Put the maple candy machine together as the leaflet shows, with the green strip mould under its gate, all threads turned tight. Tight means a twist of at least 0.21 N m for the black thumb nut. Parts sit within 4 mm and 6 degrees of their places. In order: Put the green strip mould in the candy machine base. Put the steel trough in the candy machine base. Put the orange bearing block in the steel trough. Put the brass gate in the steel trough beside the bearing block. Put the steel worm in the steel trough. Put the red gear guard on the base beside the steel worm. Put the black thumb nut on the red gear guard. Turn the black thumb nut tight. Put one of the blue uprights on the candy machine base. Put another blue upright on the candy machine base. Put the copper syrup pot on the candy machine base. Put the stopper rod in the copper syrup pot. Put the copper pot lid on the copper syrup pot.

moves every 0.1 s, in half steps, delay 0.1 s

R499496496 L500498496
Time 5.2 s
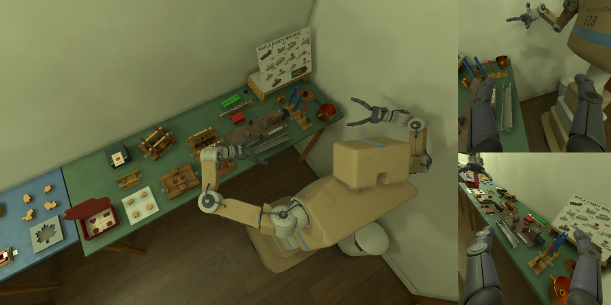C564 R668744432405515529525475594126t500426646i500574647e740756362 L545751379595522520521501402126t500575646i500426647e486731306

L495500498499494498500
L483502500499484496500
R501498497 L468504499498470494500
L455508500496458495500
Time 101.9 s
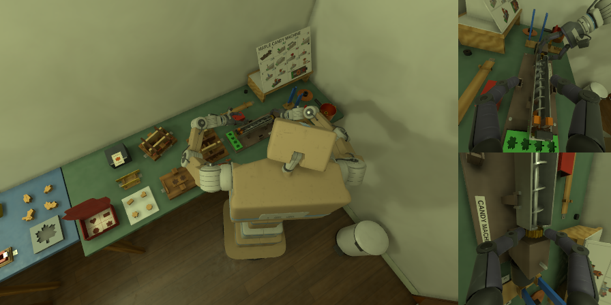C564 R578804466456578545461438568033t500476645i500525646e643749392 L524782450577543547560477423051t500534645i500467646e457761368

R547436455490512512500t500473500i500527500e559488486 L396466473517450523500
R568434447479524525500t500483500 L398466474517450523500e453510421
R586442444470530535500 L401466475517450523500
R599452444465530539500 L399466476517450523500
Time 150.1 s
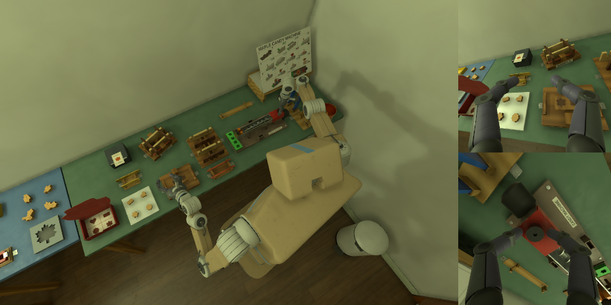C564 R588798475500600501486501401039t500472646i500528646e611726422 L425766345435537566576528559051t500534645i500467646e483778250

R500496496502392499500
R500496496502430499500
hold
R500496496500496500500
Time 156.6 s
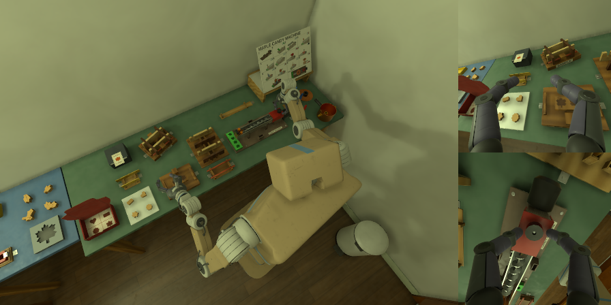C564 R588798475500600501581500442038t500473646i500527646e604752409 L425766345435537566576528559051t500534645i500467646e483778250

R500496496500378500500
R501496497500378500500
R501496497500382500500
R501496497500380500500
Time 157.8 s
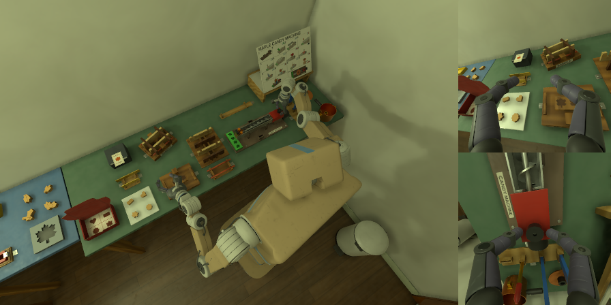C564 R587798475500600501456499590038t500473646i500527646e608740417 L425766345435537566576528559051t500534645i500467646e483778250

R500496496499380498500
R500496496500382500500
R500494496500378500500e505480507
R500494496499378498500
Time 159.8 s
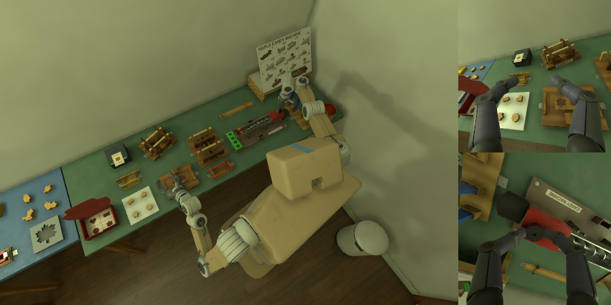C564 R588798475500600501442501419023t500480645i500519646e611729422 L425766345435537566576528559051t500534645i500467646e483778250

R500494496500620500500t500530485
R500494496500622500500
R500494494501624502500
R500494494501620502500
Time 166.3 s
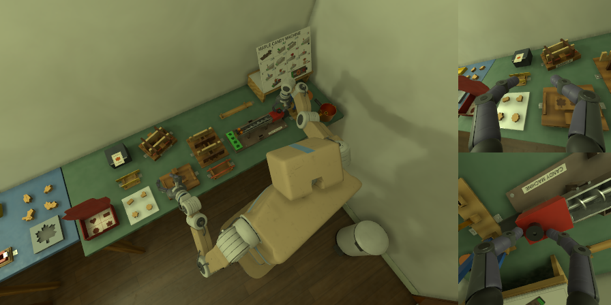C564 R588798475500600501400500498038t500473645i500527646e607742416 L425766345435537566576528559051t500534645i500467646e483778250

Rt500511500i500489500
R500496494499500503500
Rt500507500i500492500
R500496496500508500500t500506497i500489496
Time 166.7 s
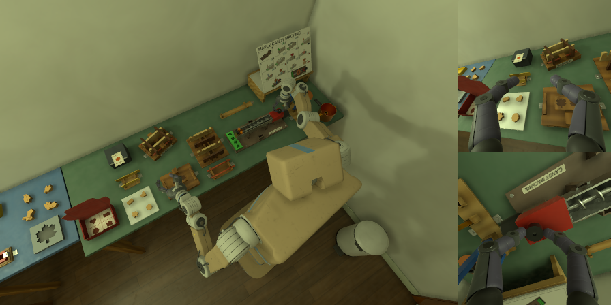C564 R588798475499600501400499499026t500479646i500521647e607742416 L425766345435537566576528559051t500534645i500467646e483778250

R500498496500548500500t500519491i500471486
R500498496500592500500t500529484i500458474
R500496496500618500500t500529484i500459474
R500496494500622500500t500531484i500457473
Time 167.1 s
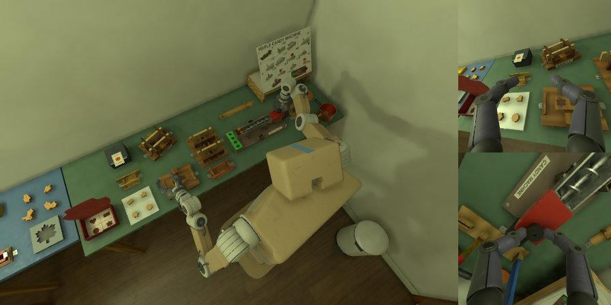C564 R588798475500600500409500542022t500480645i500519646e606744415 L425766346435537566576528559051t500534645i500467646e483778250

R500494496501620502500t500530485i500457474
R500494496501620502500
R500494496500620500500
R500496496500622500500
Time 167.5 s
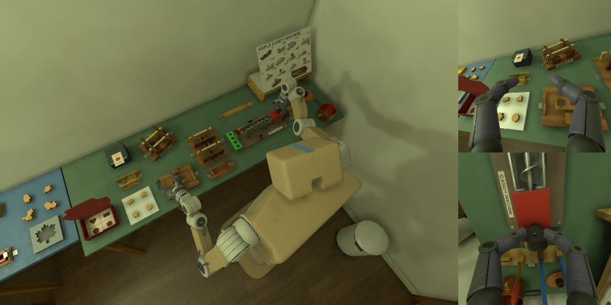C564 R588798475499600501474499596022t500481644i500520646e604750411 L425766346435537566576528559051t500534645i500467646e483778250

R500496496500622500500
R500494496500620500500
R500496496500622500500
R500496496500622500500
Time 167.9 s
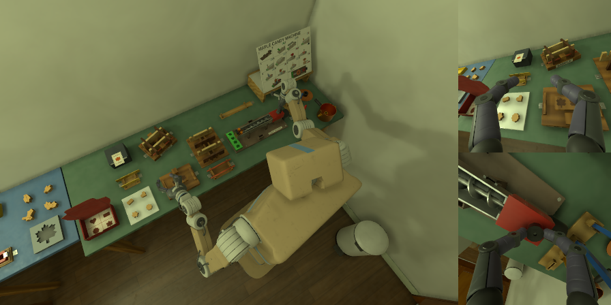C564 R588798475499600501549500587022t500481644i500520646e604752409 L425766345435537566576528559051t500534645i500467646e483778250

R502494495500622500500
R502494495500620500500
R500496496498620501500
R500496496498624501500
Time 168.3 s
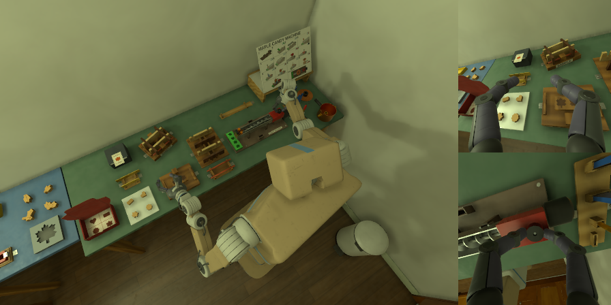C564 R588798475500600501598500519022t500481645i500520646e604752410 L425766346435537566576528559051t500534645i500467646e483778250

R502496493500620500500e494488507
R502496493500620500500
R500496494498622501500
R500496494498624501500e485476512
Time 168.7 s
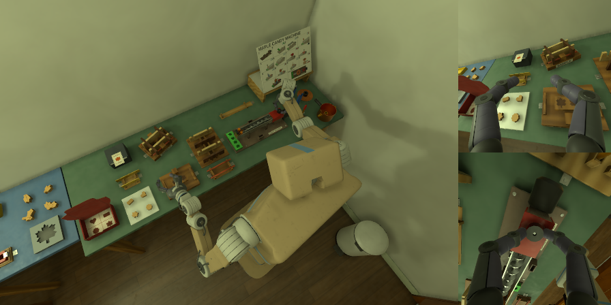C564 R588798475499600501570501429022t500480645i500519646e603750411 L425766346435537566576528559051t500534645i500467646e483778250

R500496494498622501500
R500496496500618500500e466452517
R500496496500622500500e449420523
R500494494500614500500e454420519
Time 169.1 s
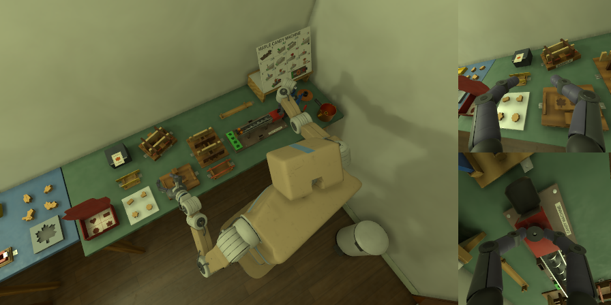C564 R588799475499600501490501401022t500481645i500519646e599744413 L425766345435537566576528559051t500534645i500467646e483778250

R500496494497574499500
R500496494
R500494494499504498500
hold
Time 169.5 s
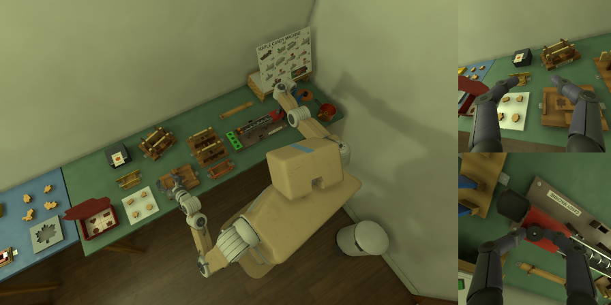C564 R588799475499600501448500415022t500480645i500519646e593734416 L425766346435537566576528559051t500534645i500467646e483778250

R500496494500498500500
hold
Rt500524489i500466482
Rt500508497i500487496
R500494494t500499500i500501500
Rt500497500i500503500
R500496496t500497500i500505500
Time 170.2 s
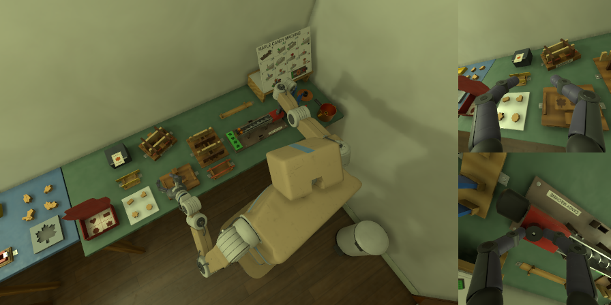C564 R588798475500600501448500415026t500478645i500520646e593733416 L425766345435537566576528559051t500534645i500467646e483778250

hold
Rt500499500
hold
R502496495500492500500t500499500i500502500
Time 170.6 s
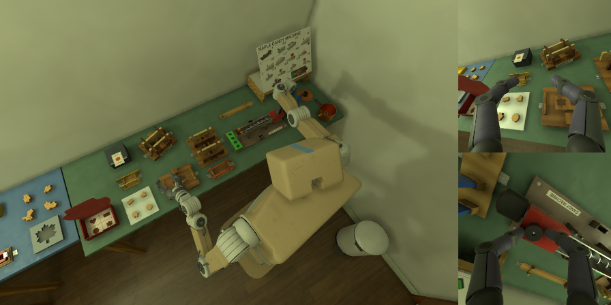C564 R587798475500600501448500415032t500475645i500524646e593733416 L425766345435537566576528559051t500534645i500467646e483778250

R503496497500450500500t500498500
R503496497502406499500
R500496496502384499500e514534493
R500496496502380499500t500499501
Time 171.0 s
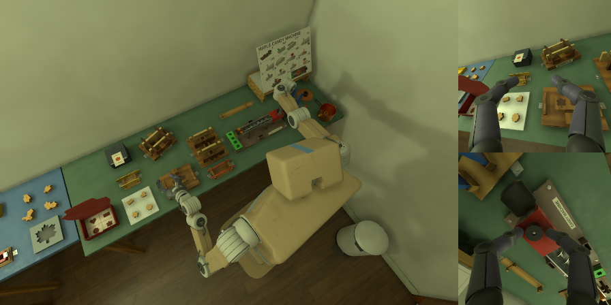C564 R587798475500600501490501400036t500473645i500526646e594735416 L425766345435537566576528559051t500534645i500467646e483778250

R503496497500376500500i500501501
R503496497500376500500
R502498495502380499500i500501500
R502498495502380499500
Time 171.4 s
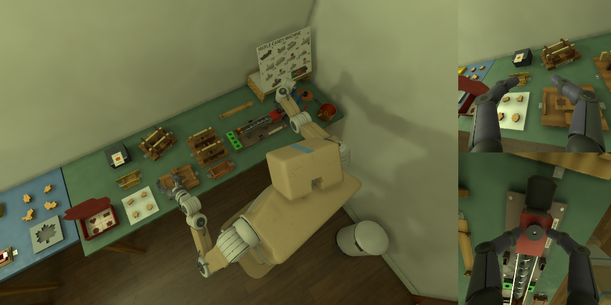C564 R588798475500600500572500430038t500473646i500527647e598743414 L425766345435537566576528559051t500534645i500467646e483778250

R500496496500380500500
R501496497500380500500
R501496497500378500500
R501498497500378500500
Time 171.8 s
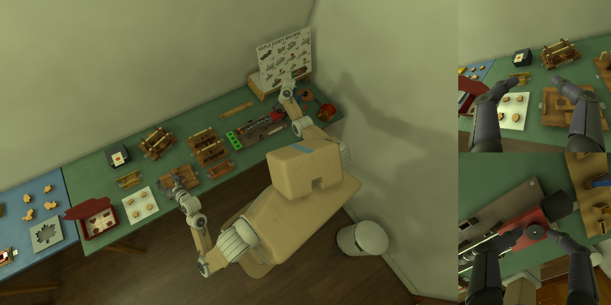C564 R588798475500600500599500511038t500473646i500527646e602749412 L425766345435537566576528559051t500534645i500467646e483778250

R501496497501380502500
R501496497501378502500
R501496497502378499500
R500498496502378499500
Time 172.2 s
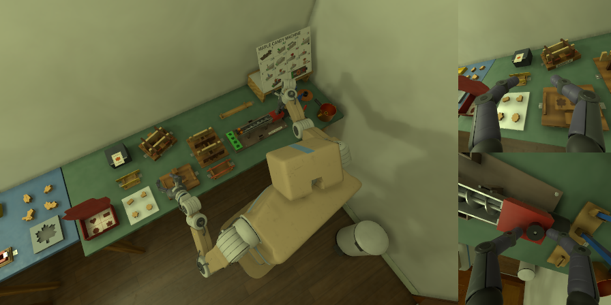C564 R588798475500600500563500578038t500473646i500527646e604752410 L425766345435537566576528559051t500534645i500467646e483778250

R500498496500378500500
R501496497500378500500
R499496498500380500500
R501498497500380500500
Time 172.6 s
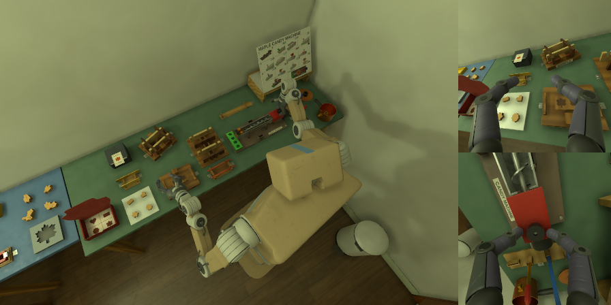C564 R588798475500600501480499598038t500473646i500527646e604753409 L425766345435537566576528559051t500534645i500467646e483778250

R501496497502378499500
R501496497502384499500
R499496496500428500500
R501496497500470500500
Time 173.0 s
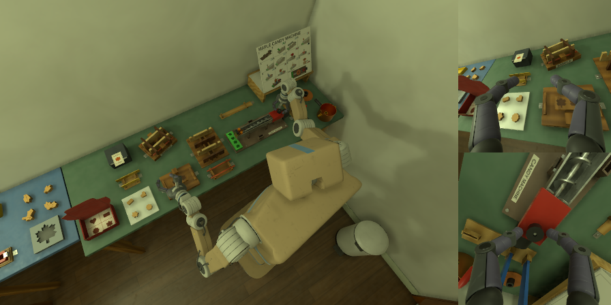C564 R588798475500600501413499549038t500473646i500527646e604751410 L425766345435537566576528559051t500534645i500467646e483778250

hold
hold
hold
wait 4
R502498499t500512500i500489501
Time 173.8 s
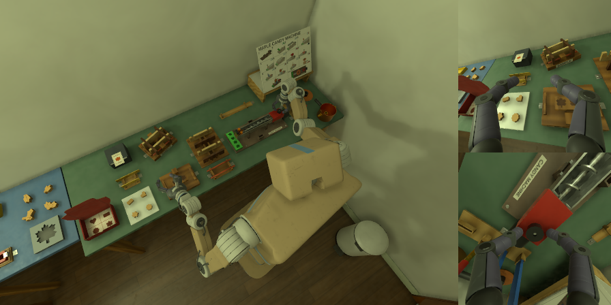C564 R588798475499600501407499537038t500473646i500527646e604751411 L425766345435537566576528559051t500534645i500467646e483778250

R500498500499500498500
Rt500502500i500495500
R499496498500508500500t500509496i500487495
R501498497500546500500t500518492i500476489
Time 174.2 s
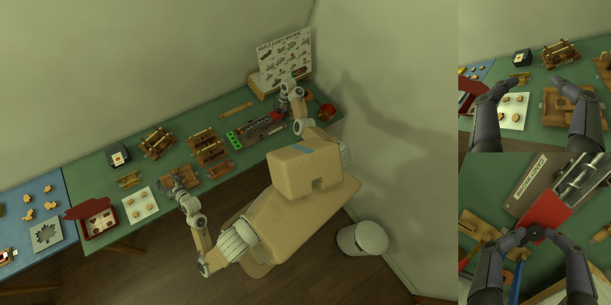C564 R588798475500600500407500537027t500478647i500522648e604750411 L425766345435537566576528559051t500534645i500467646e483778250

R501496497502588499500t500526488i500467483
R500496496503610501500t500530484i500460476
R500496496501612502500t500531483i500459475
R499494498501612502500t500532483i500457474
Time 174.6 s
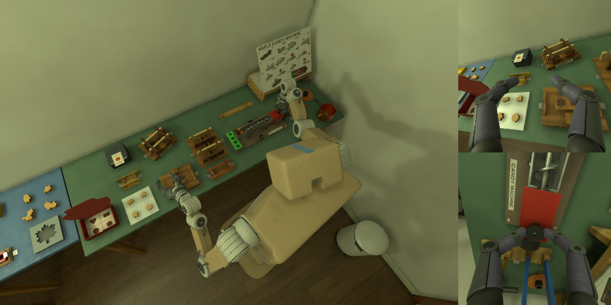C564 R588799475500600501446499584023t500481645i500520646e604752410 L425766345435537566576528559051t500534645i500467646e483778250

R499494498500612500500i500456473
R501494497502612499500
R501494497500612500500
R501494497501614502500
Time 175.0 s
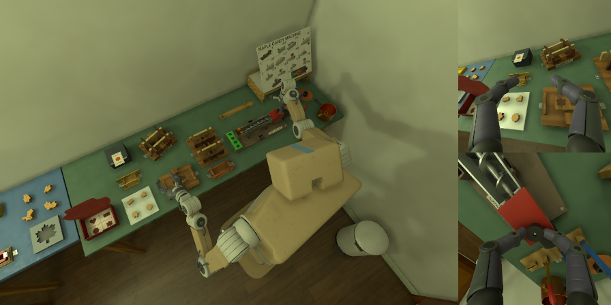C564 R588799475500600501525499597022t500481645i500520646e604752410 L425766345435537566576528559051t500534645i500467646e483778250

R501494497501614502500
R501494497502612499500
R501494497500612500500
R501494497500612500500e490484508
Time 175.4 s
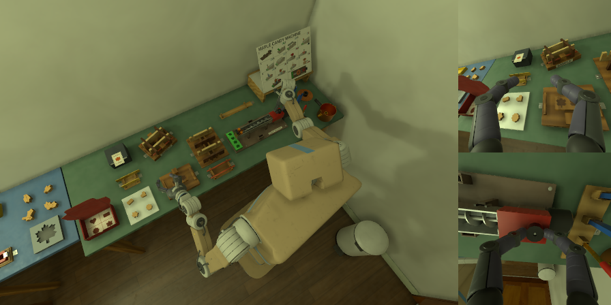C564 R588799475500600501582499557022t500481645i500520646e603751410 L425766345435537566576528559051t500534645i500467646e483778250

R501496497500612500500
R501494497501614502500
R501494497501616502500
R501496497500612500500
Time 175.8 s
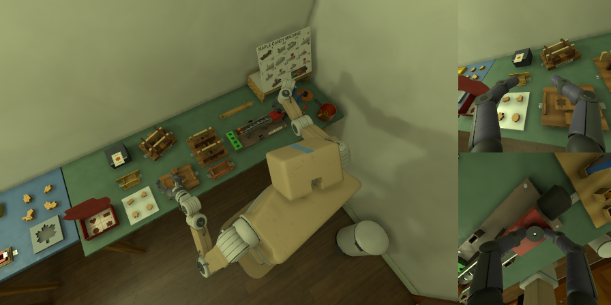C564 R588799475500600501595500469022t500481645i500520646e601748412 L425766345435537566576528559051t500534645i500467646e483778250

R501496497500614500500
R501496497500614500500
R501496497500612500500
R501496497501610502500e479466508
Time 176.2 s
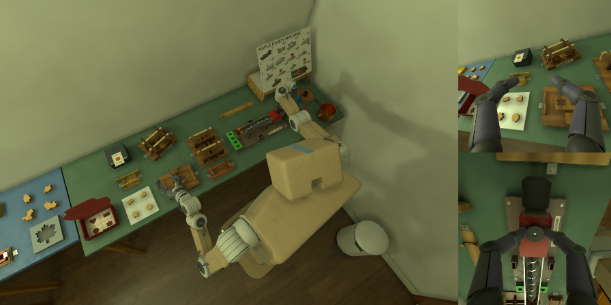C564 R588799476500600500541500409022t500481645i500520646e597741414 L425766345435537566576528559051t500534645i500467646e483778250

R500496496503612501500
R500496496500612500500
R500496496500606500500
R500496496500568500500
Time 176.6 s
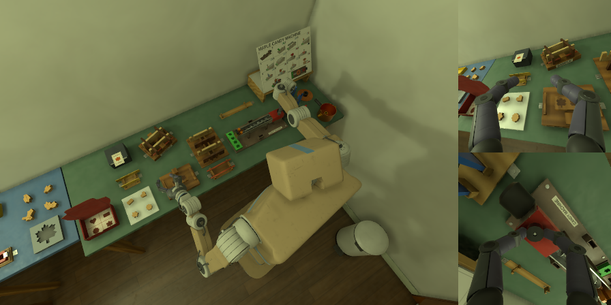C564 R588799476500600500463500407022t500481645i500520646e593734416 L425766345435537566576528559051t500534645i500467646e483778250

R500496496502528499500
hold
hold
R500494496t500525489i500465482
R500494496500492500500t500509497i500487496
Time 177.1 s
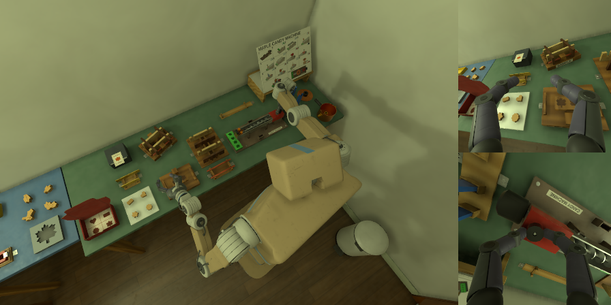C564 R588799475501600501444501417022t500481645i500520646e592731417 L425766345435537566576528559051t500534645i500467646e483778250

R500494496500454500500t500499500i500501500e503512497
R500494496502412499500t500497500i500503500
R502494495502390499500t500496500i500504500
R503496497500386500500t500494500i500505500e514534493
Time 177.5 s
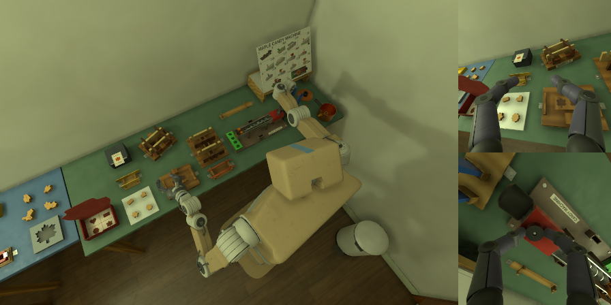C564 R588799476500600501473501404028t500478646i500522647e593734416 L425766345435537566576528559051t500534645i500467646e483778250

R501498497500386500500t500496500
R502498495500388500500
R502496495500386500500i500501500
R502496495500384500500
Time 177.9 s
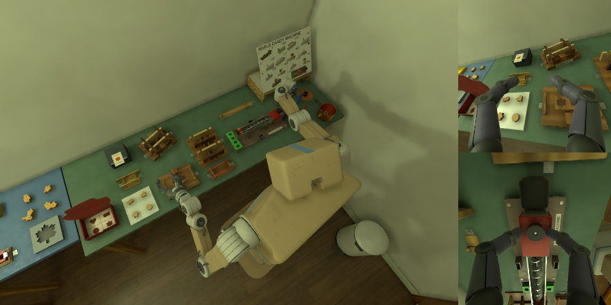C564 R588798476500600501552500414037t500473646i500527647e597741414 L425766345435537566576528559051t500534645i500467646e483778250

R503496497500386500500
R501498497500386500500
R501498497500388500500
R500496496500386500500
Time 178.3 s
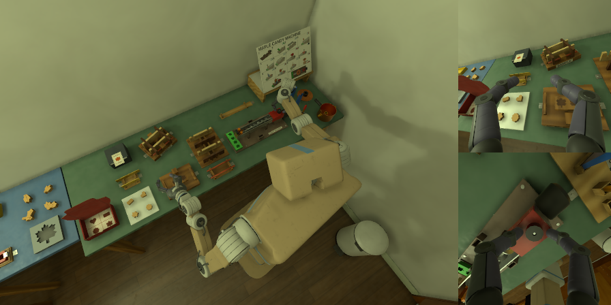C564 R588798475501600500598499480037t500473646i500527647e601747413 L425766345435537566576528559051t500534645i500467646e483778250

R501496497500388500500
R501498497500384500500
R501496497501388502500
R500496496500386500500
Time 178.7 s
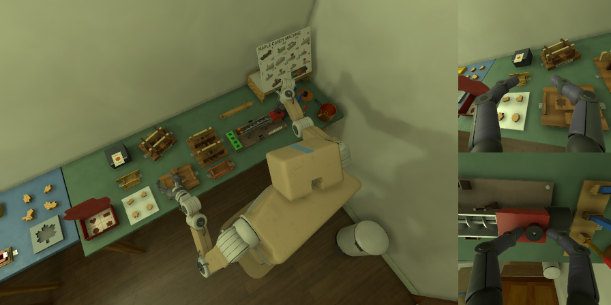C564 R588798475501600500581499559037t500473646i500527647e603750411 L425766345435537566576528559051t500534645i500467646e483778250

R501496497500388500500
R501498497500386500500
R501498497500388500500
R501496497500386500500
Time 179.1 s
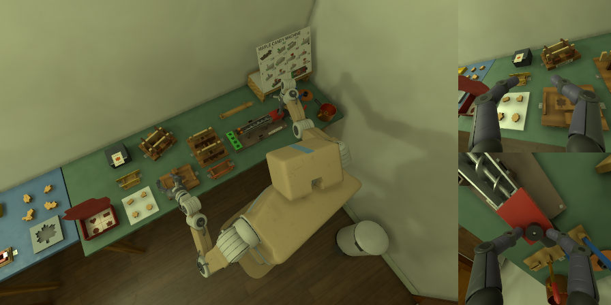C564 R588798475500600501521499598037t500473646i500527647e604752410 L425766345435537566576528559051t500534645i500467646e483778250

R501496497500386500500
R501496497500386500500
R500496496499386498500
R501496497499396498500
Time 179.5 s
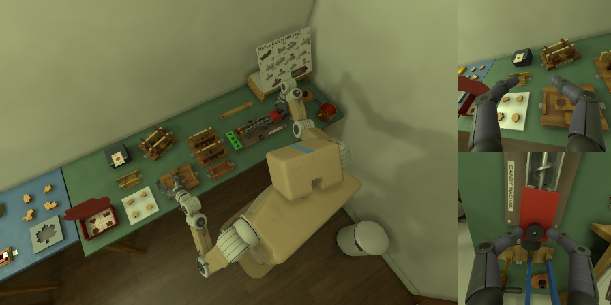C564 R588798475500600501434499575037t500473646i500527647e604752410 L425766345435537566576528559051t500534645i500467646e483778250

R501496497500434500500
hold
hold
hold
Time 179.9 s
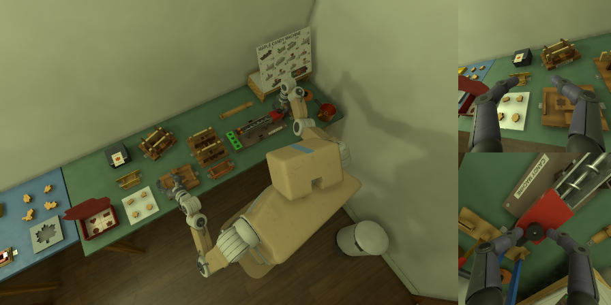C564 R588798475500600501406500534037t500473646i500527647e604750411 L425766345435537566576528559051t500534645i500467646e483778250

R499498496t500511500i500488500
Rt500507498i500489497
Rt500503500i500496500
R500498496500508500500t500507498i500491497
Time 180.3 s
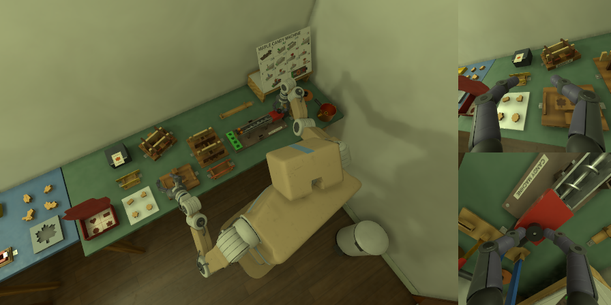C564 R588799475500600501406500534027t500478646i500521646e604750411 L425766345435537566576528559051t500534645i500467646e483778250

R500496496500546500500t500520493i500474489
R500496496501590502500t500530486i500459477
R500496496501614502500t500532483i500456473
R500496496500616500500i500456473
